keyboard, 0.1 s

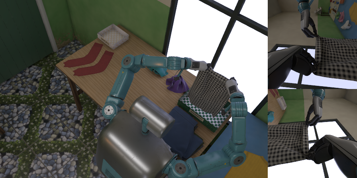R 566 1021 754, 55 62 57, -36 -44 82, 0, tips 15 44 122, 22 55 125, 4 53 124. L 429 1022 887, 55 61 57, -83 39 39, 0, tips 16 -42 123, 22 -56 125, 4 -56 125. Base. Camera 1538, 2 82 58, 100 -3 0

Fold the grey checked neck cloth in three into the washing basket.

R> d7 f1 w8 l1 L> d7 f1 w8
